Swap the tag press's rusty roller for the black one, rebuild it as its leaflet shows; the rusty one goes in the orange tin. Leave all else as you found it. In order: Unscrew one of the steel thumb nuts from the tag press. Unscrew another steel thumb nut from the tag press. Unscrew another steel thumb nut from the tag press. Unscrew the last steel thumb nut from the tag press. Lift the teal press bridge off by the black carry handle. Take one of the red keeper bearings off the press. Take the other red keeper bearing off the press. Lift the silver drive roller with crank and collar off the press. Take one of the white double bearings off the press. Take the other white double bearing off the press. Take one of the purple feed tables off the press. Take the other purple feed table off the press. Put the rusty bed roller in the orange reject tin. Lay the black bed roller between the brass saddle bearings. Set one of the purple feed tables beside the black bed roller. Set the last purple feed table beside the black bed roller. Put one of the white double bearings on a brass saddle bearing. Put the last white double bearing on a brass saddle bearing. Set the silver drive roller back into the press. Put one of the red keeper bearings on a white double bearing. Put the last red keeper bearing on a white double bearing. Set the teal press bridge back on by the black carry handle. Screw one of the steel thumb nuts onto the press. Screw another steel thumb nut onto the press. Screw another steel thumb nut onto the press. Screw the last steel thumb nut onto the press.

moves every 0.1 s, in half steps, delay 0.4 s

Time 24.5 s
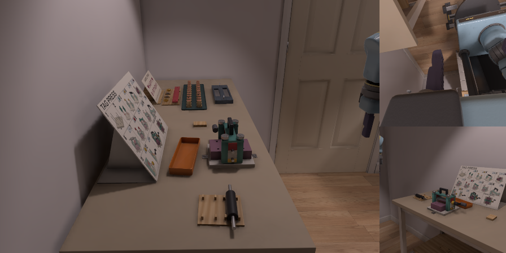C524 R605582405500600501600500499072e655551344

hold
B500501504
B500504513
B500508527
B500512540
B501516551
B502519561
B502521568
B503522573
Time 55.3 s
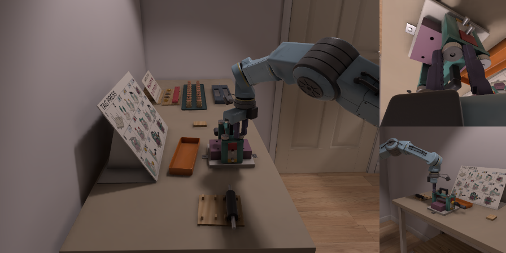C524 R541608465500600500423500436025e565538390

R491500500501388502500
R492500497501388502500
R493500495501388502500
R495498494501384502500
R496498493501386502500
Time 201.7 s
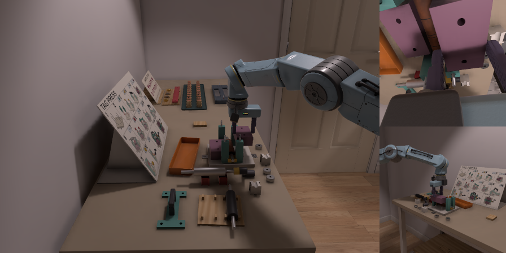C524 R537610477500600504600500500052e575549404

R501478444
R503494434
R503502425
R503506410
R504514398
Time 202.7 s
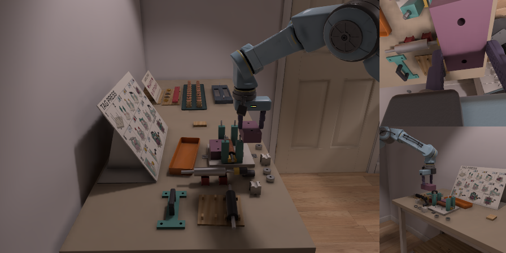C524 R538596453499600504600501500052e574516382

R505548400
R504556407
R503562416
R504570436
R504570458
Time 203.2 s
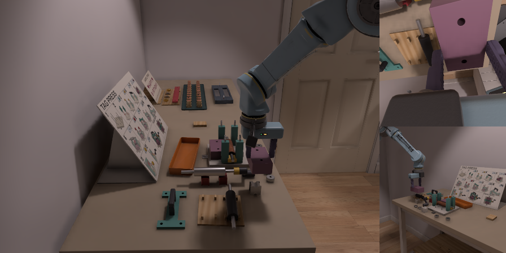C524 R539607422499600504600501500052e574506366

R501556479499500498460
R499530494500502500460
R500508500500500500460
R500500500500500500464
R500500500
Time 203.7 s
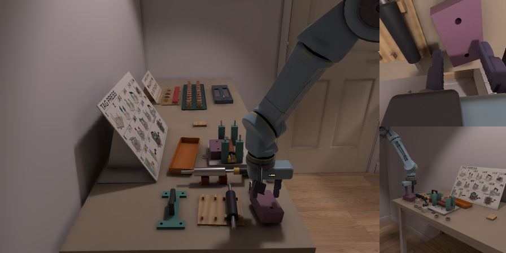C524 R540624402500600504600500500043e568508361

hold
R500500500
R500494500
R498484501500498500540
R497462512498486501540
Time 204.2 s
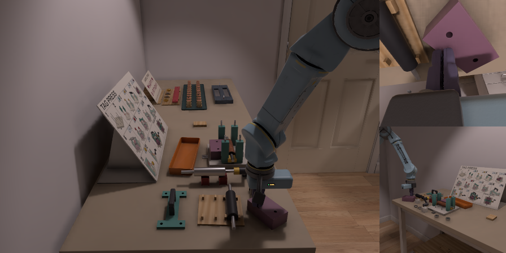C524 R540628401500600504600500499000e566510362

R496438529497468499540
R493432554496440500540
R489438572493416499539
R488450584492406497500
R488458586493402495500
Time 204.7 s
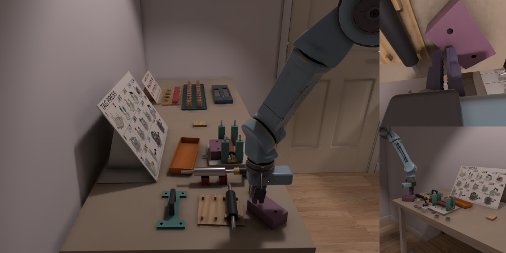C524 R540624402500600503600500503011e568508362

R488468586493402495500
R489478583496406495500
R489482583497406495500
R489486583499406494500
R489490581499408494500
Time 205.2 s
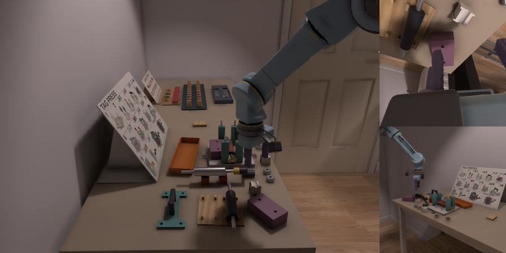C524 R537608421503600498570499571063e578507375

R490494585501404493500
R490500585504402494500e514556556
R488504586504402494500e527566565
R489510588506404495500e522568558
R488520586507404496500e518570551
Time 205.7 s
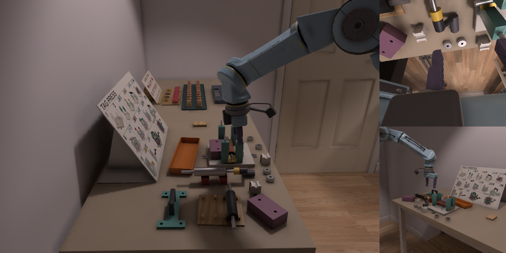C524 R535603441511599500498500600063e580519390

R488536584508404498500e513574545
R489554581509410500500e509578538
R490568561507430501500e506574530
R492576537505456502500e503564521
R494560516503480501500
